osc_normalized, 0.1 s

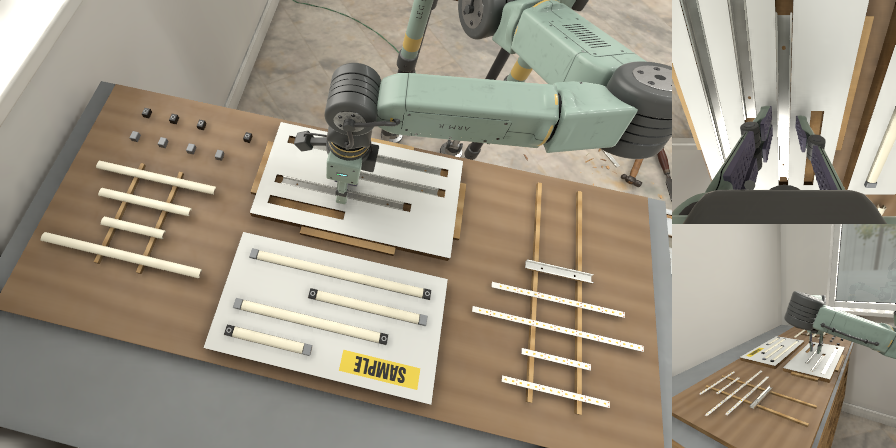R 607 -172 62, 0 0 -100, 100 8 0, 30. Base. Camera 947 -102 737, -36 -9 -93, -30 95 3

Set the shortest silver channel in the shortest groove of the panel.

[0.009, 0.110, 0.051, 0.000, 0.000, 0.000, 0.49, 0.000, 0.000, 0.000]
